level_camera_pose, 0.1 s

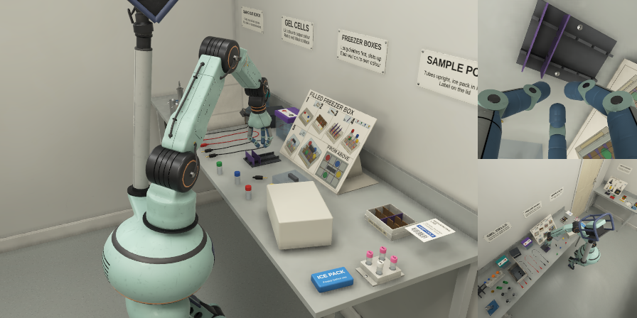R 66 718 1652, 8 99 13, 95 -11 29, 18, tips 0 -17 146, 14 9 147, -14 9 147. Base. Camera 813, -2 43 90, 100 4 0
R517679663508599513595489529018t500500500i500500500m500500500 B500500500

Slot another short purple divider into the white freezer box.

R513684668502600505593496537018m501500500
